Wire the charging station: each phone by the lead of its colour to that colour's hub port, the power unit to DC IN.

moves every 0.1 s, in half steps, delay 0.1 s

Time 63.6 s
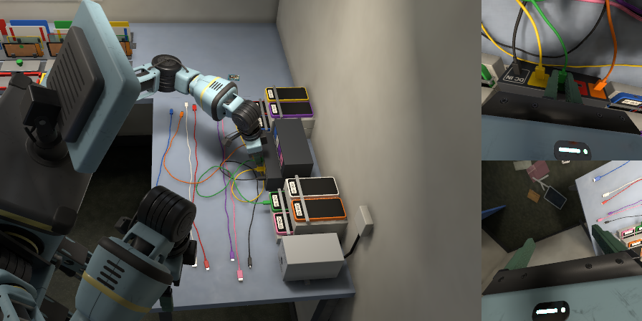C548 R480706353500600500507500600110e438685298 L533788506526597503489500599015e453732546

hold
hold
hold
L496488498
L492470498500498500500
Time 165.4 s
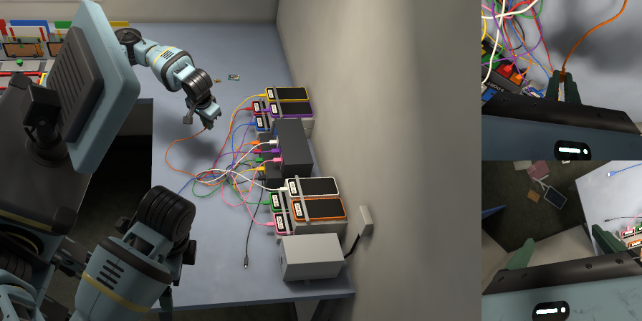C548 R480705353500600500507500600110e438685298 L493768519518597519428500570011e431723561

L572494389500528500500e609524442
L572492389499528497500e603514432
L569494389498528499500
L571492390498528499500
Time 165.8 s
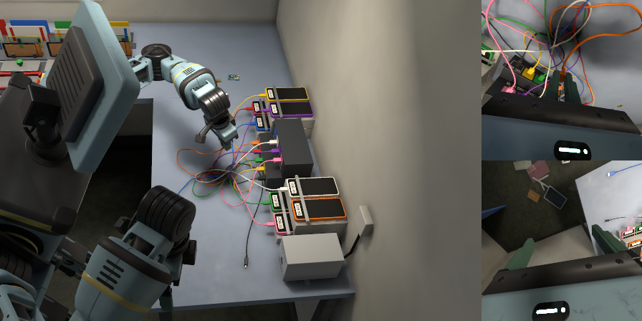C548 R480706353500600500507500600110e438685298 L509767495521597515444500583011e454727546

L572494389500528500500
L570494388501528498500
L570492388499528497500e567492406
L571492390498528499500e557488403
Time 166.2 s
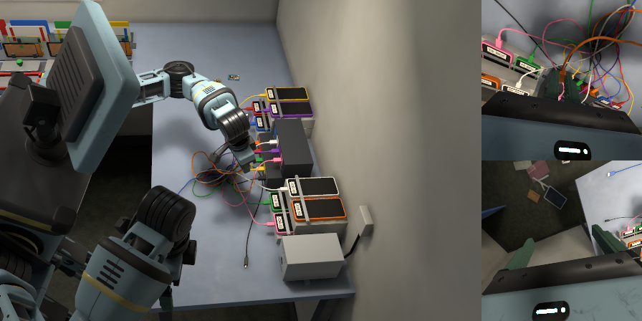C548 R480706353500600500507500600110e438685298 L524765470524597510463499593011e471727526

L573494391498528499500e552488396
L573500396498526499500e543488396
L565518419501522498500
L559528443499518497500
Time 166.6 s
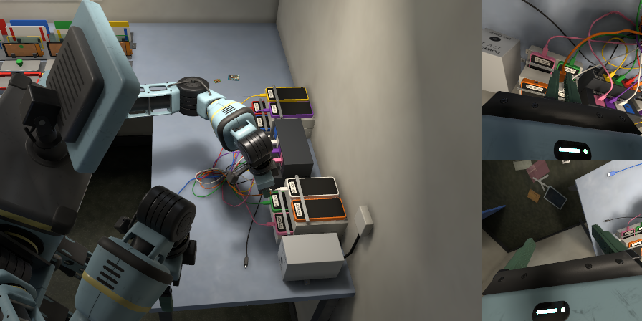C548 R480706353500600500507500600110e438685298 L539765447524597505482500598011e480725504

L544534467499512497500
L531530484
L518520496
L509510500
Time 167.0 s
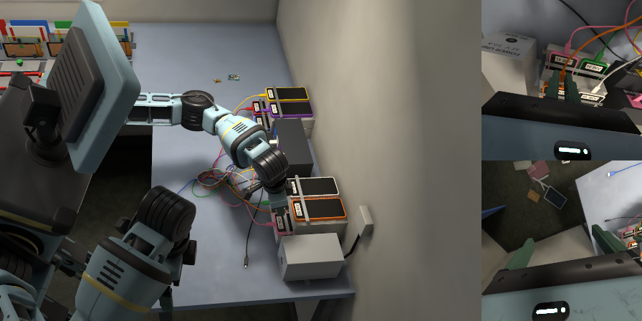C548 R480706353500600500507500600110e438685298 L546771441526597503489500599011e482727497

hold
hold
hold
hold
hold
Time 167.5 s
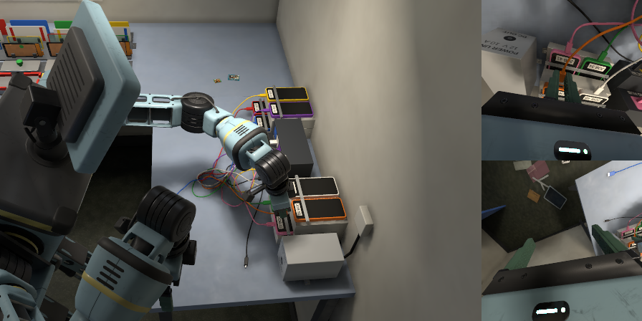C548 R480706353500600500507500600110e438685298 L548772441526597503489500599011e482727496

L504500505
L509500509
L511498508
L512498504
L512500502
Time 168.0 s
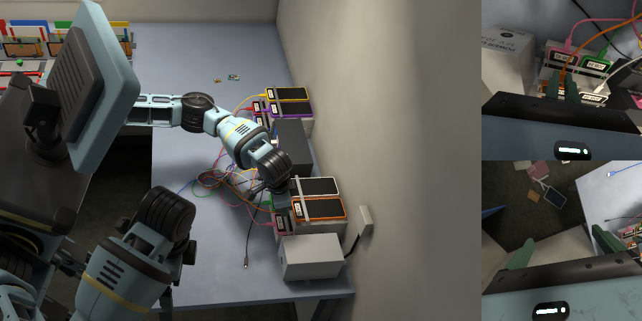C548 R480706353500600500507500600110e438685298 L549772442526597503489500599011e482727495

L517500502499500497500
L521502502500500496500
L523502503501500494500
L521502504501500494500
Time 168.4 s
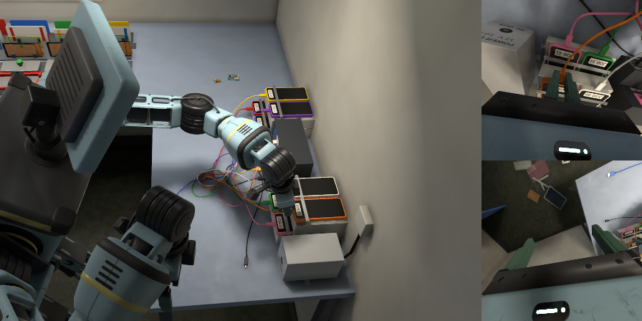C548 R480705353500600500507500600110e438685298 L552772442526596503489500599011e482727494

hold
L508500502499500497500
L499500502499500502500
L497500501
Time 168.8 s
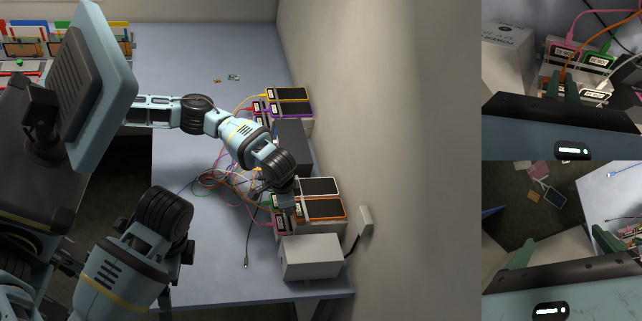C548 R480706353500600500507500600110e438685298 L552772442526596503489500599011e482727494

hold
hold
hold
L498500499499500502510
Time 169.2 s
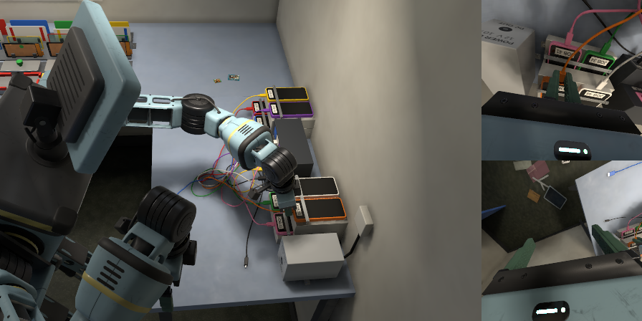C548 R480706353500600500507500600110e438685298 L552772442526597503489500599011e482727494

L498500499499500502506
hold
L500500500
L500498500
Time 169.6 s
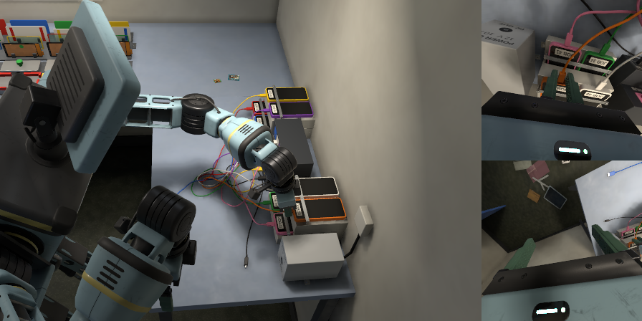C548 R480706353500600500507500600110e438685298 L551772442525597502489500599017e482727494

L494484499
L486468497501504498500
L463458492501518498500
L441458487500534500500e493484544
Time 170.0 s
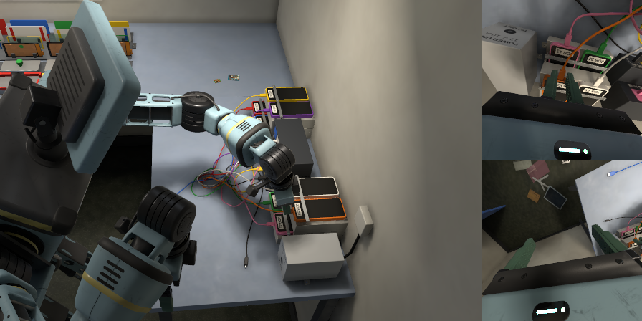C548 R480706353500600500507500600110e438685298 L548766441526597501495500600017e482725497

L423476483500544500500e489494551
L413498477500548500500e487508550
L407514474501550503500e486518544
L409514475501552503500e487516538
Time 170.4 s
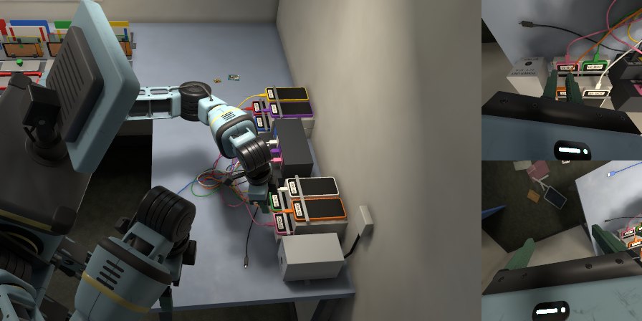C548 R480706353500600500507500600110e438685298 L530764437525596493529500596017e479726508

L408514477499552502500e487514534
L406518476499552502504
L406516476499552502500
L407516474499550502500
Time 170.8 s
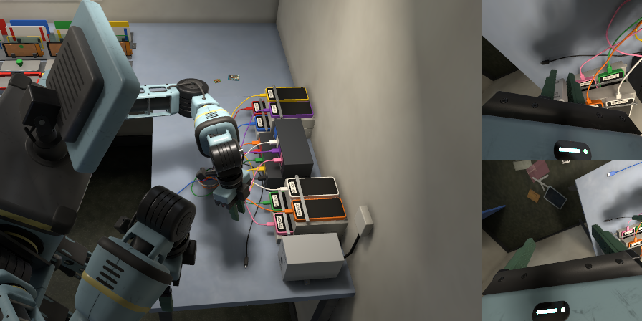C548 R480706353500600500507500600110e438685298 L510767432520597483563500577021e476729514

L409514475500550500500
L407516474502552501500
L408518477501550503500e499508502
L411522476499550502500
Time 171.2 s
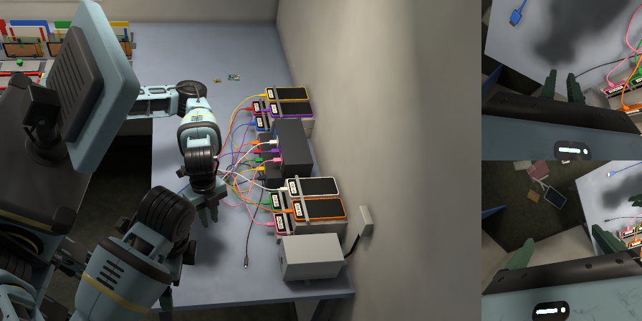C548 R480706353500600500507500600110e438685298 L490771427513597478587500549021e476732515

L413530477499550502500
L416540479500550500500
L427546480500548500500
L439548484499542502500
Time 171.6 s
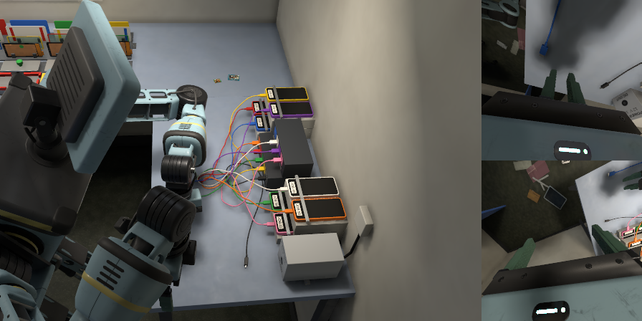C548 R480706353500600500507500600110e438685298 L472779423504597474599500514021e475737513

L451542490499528502500
L460532495500516500500
L476520494500508500500
L494512495
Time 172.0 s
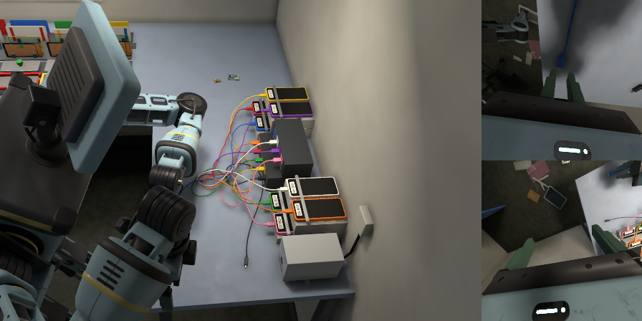C548 R480706353500600500507500600110e438685298 L463786421499596474600500499021e475742511

hold
hold
L500500500
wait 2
L500526500
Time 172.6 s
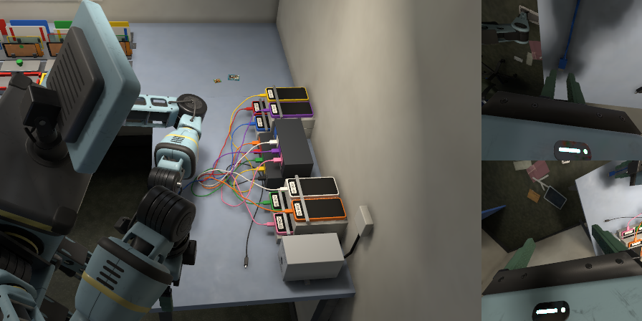C548 R480706353500600500507500600110e438685298 L463786420499596474600500499021e475743511

L499550502501502498500
L499552502
L500538500e495512502
L500522500
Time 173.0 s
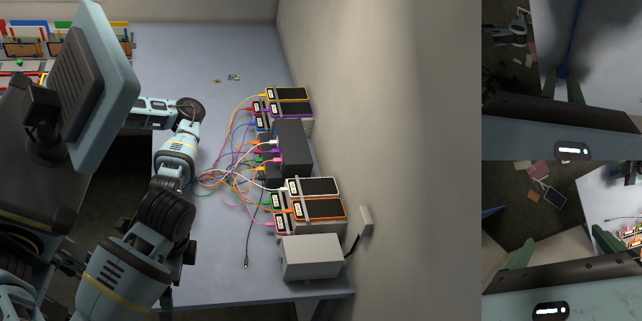C548 R480706353500600500507500600110e438685298 L463796420500597474600500498021e473747512

L500510500500500500479
hold
hold
hold
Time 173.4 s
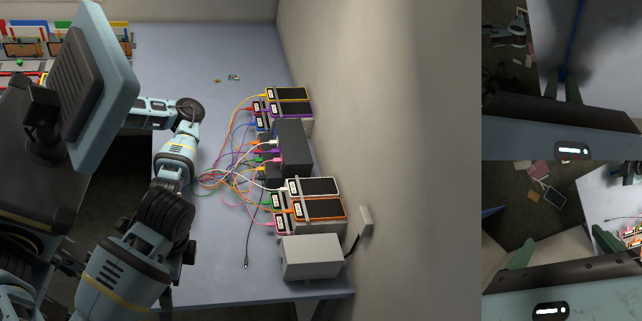C548 R480706353500600500507500600110e438685298 L463797420500597474600500498015e473747512

L502502501
L503486504
L505462507500494500500
L510428514500482500500
L517404523500468500500
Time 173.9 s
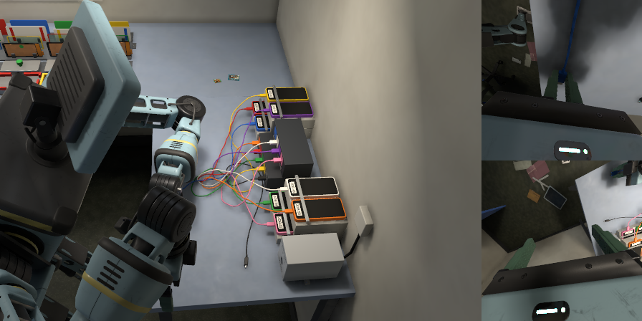C548 R480706353500600500507500600110e438685298 L464789422501597474600500504015e474743513

L535400545500458500500
L550414569499454502500
L563444591499454502500
L572472603502452501500e451468589
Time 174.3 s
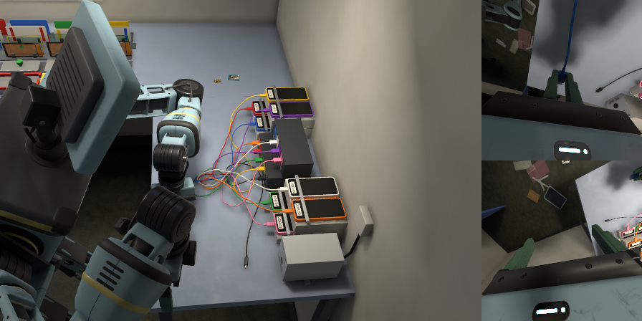C548 R480706353500600500507500600110e438685298 L474771436509596475593500536015e470733526

L577486608502452501500
L577490608501452498500
L574494609501452498500
L576492610501452498500
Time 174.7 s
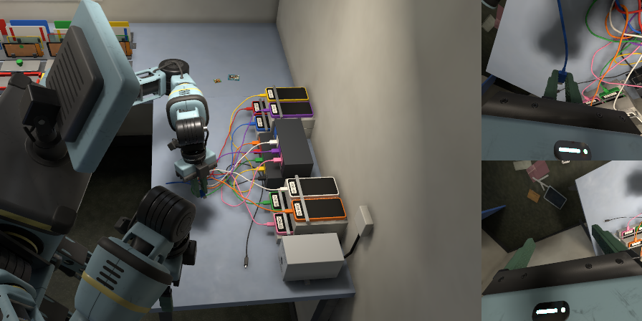C548 R480706353500600500507500600110e438685297 L491769459517597480575500567015e458729542

L576490610500454500500
L576490610500454500500
L574492609502452501500e470484527
L574492609503452499500e479484518
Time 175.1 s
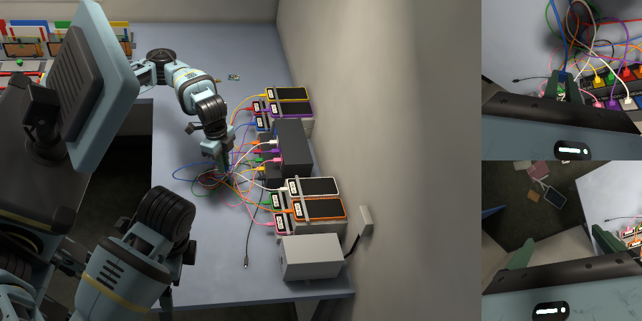C548 R480706353500600500507500600110e438685297 L508767483522597487547501588015e449727550

L577490608501452498500e485492512
L576490610501452498500e493492505
L575494607500452500500
L573498601501454498500
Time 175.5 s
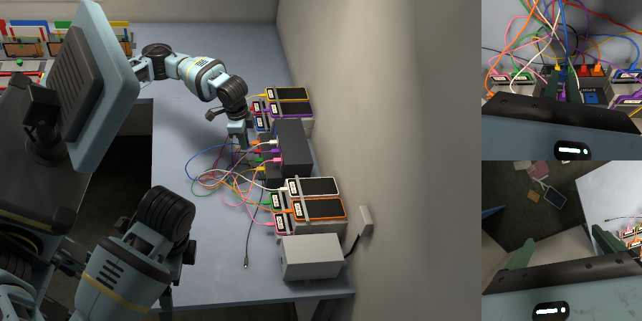C548 R480706353500600500507500600110e438685298 L524765506525597496513501599015e447725552

L566514582503462499500
L555528558503470499500
L541534535501482498500
L527530518501492498500
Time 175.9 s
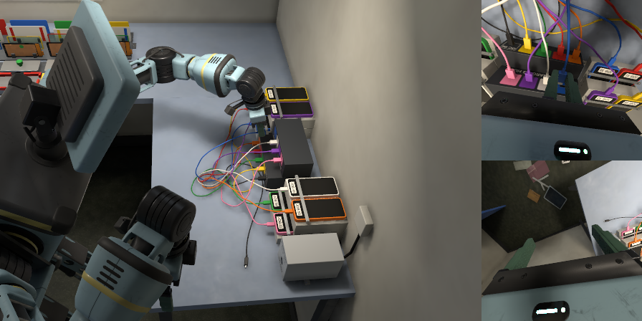C548 R480706353500600500507500600110e438685298 L536769520525597502490500599015e451727548

L516520508
L508510502
hold
L501502498
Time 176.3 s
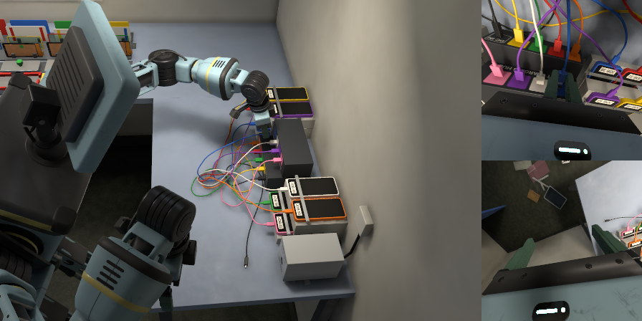C548 R480706353500600500507500600110e438685298 L538772521526597503489500599015e452728547

hold
hold
hold
L504498502
L509498505
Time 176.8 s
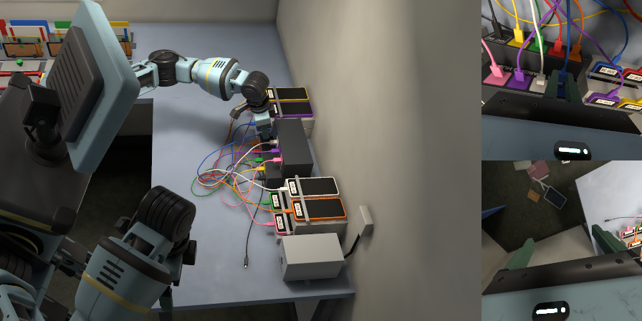C548 R480706353500600500507500600110e438685298 L539772521526597503489500599015e453728547

L512500504
L511500501
L515500501
L519500503499500497500
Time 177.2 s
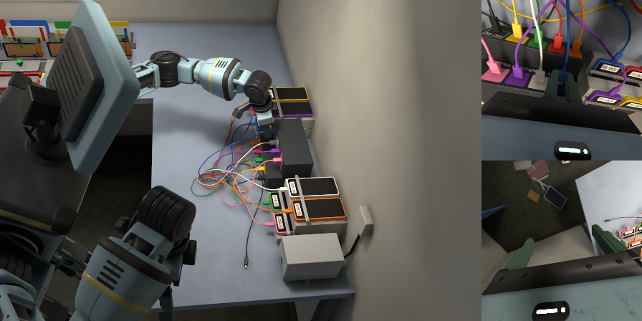C548 R480706353500600500507500600110e438685298 L541772522526597503489500599015e455728546

L521500504500500496500
L525502504501498494500
L523502503501498494500
hold
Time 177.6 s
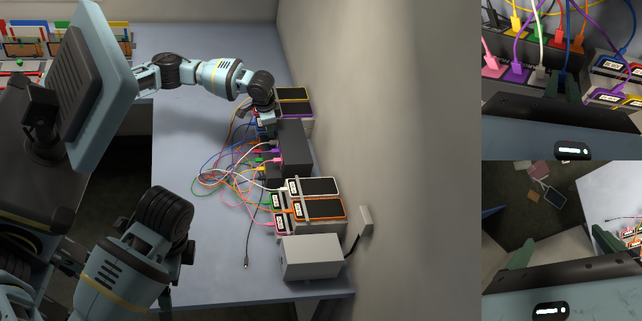C548 R480705353500600500507500600110e438685298 L543772522526596503489500599015e456728544

L508500502499500497500
L499500502500500500500
L497500501
L498500499500500500500
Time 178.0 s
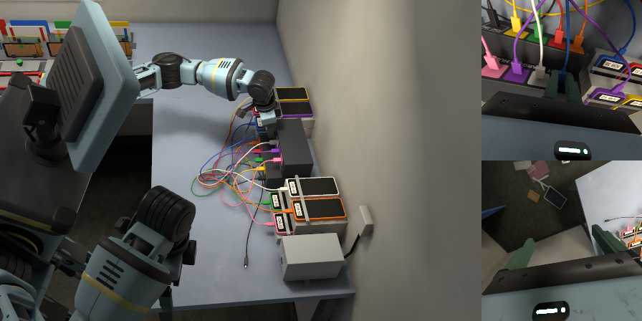C548 R480706353500600500507500600110e438685297 L543772522526597503489500599015e456728545

hold
hold
L498500499499500502510
L498500499499500502507
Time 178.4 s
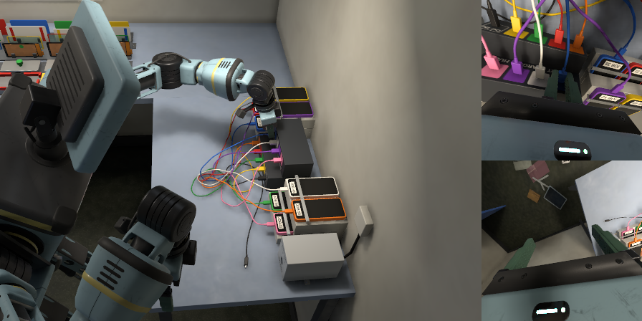C548 R480706353500600500507500600110e438685298 L543772522526597503489500599015e456728544

hold
hold
L500496500
L496484500e497486505
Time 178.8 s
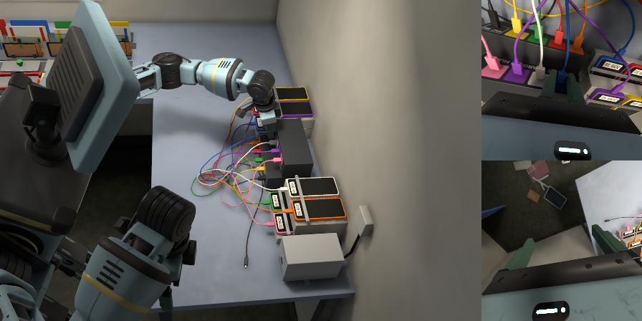C548 R480706353500600500507500600110e438685298 L543772522525597502489500599022e456728544

L489468492501504498500
L479454467501518498500
L472450433500536500500
L475470406500546500500
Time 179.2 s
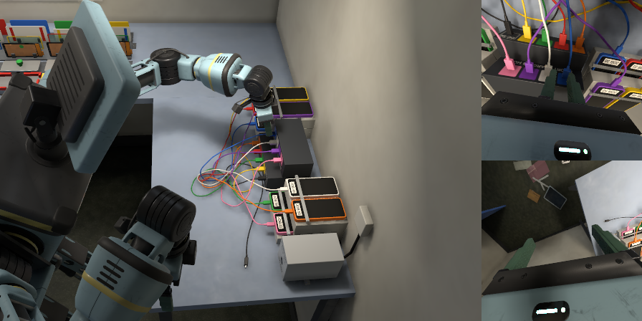C548 R480706353500600500507500600110e438685298 L539763515526597499503500600022e455724546

L481496386500550500500
L482508378499552502500
L482508378499554502500e534502466
L484506379500552500500
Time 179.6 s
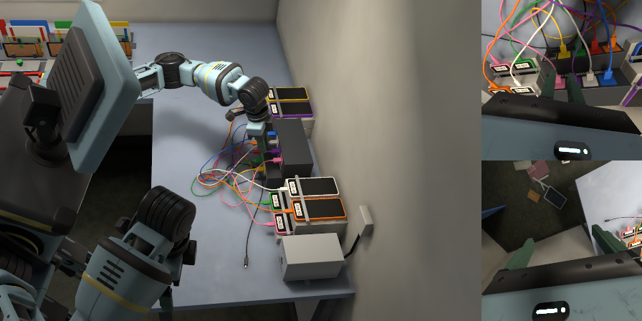C548 R480706353500600500507500600110e438685298 L534763490524597490540500592022e460726540

L484504379500552500495
L482506378499552502500
L482506380497552501500
L482508380498552499500e538504441
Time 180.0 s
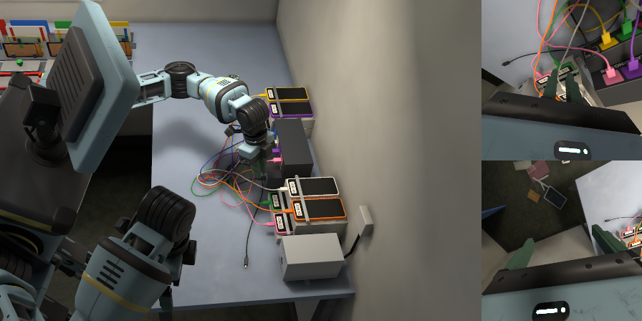C548 R480706353500600500507500600110e438685298 L530764464518597481572500569017e469728529

L483508381500552500500e541498431
L483506381500552500500
L483510381500552500500
L483522385500552500500
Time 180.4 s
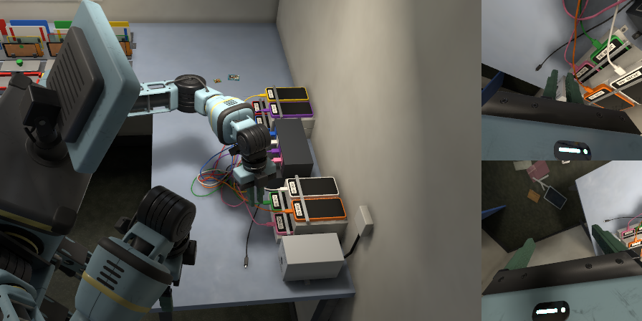C548 R480706353500600500507500600110e438685298 L526766438509597476593500536017e477728513

L484542392500552500500
L487564412498550499500
L490576436498544499500e506530445
L494568461500530500500
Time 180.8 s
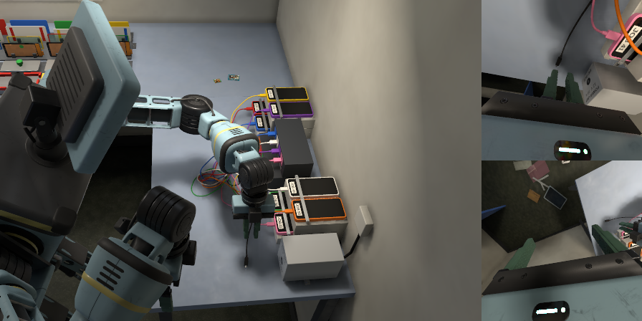C548 R480706353500600500507500600110e438685298 L523776420501597474600500504017e480732499

L495552475500518500500
L497532485
L499516493
L501504498
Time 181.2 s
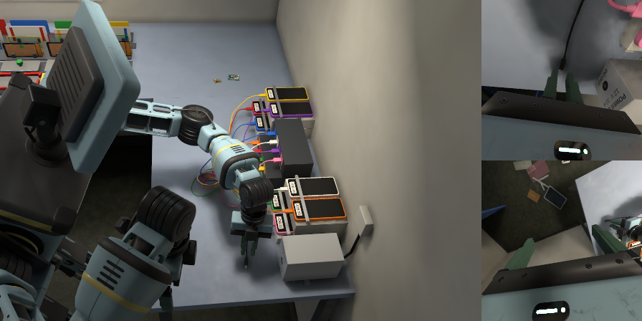C548 R480706353500600500507500600110e438685298 L522786414498597474600500492017e480737493

hold
hold
L498524499498502499500
L498548499
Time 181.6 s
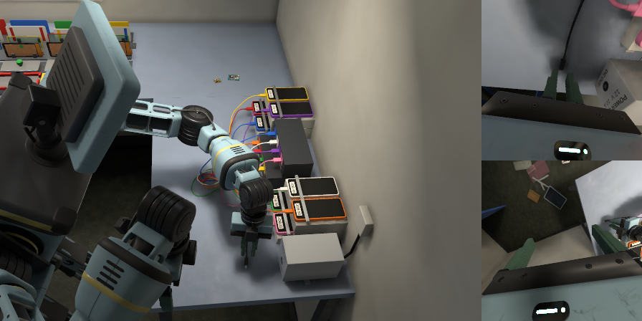C548 R480706353500600500507500600110e438685298 L523787414498597474600500492017e480737493

L500552500
L501536498
L499522497
L498512499501500498483
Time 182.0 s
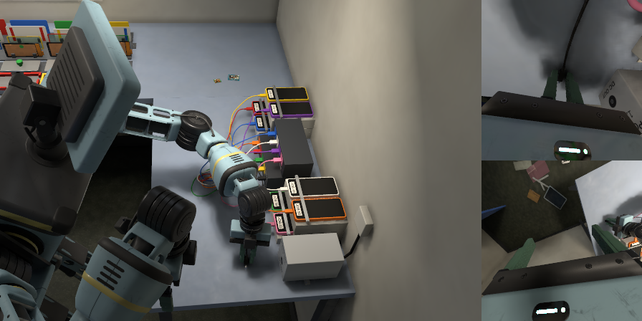C548 R480706353500600500507500600110e438685298 L522797414498596474600500491017e479742492

hold
hold
hold
L500500500
L500486500
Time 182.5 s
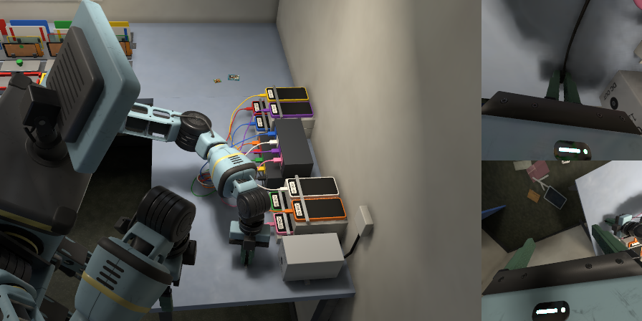C548 R480706353500600500507500600110e438685298 L522797414498596474600499492010e479743492

L500470500501496503500
L500464500499480502500
L501470498500464500500e502482513
L503474499500456500500
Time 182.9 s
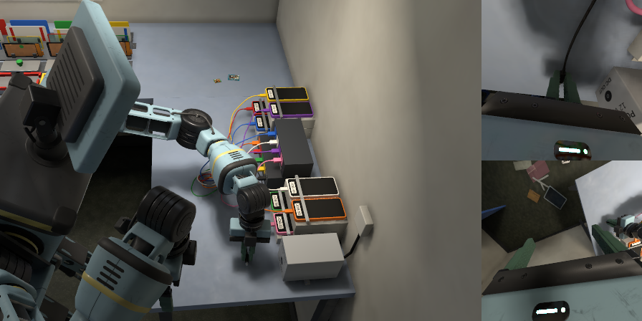C548 R480706353500600500507500600110e438685298 L522791414501597474600500506010e480740493

L504474500500452500500
L505476498500450500500
L506474497500450500500
L506474497500452500500
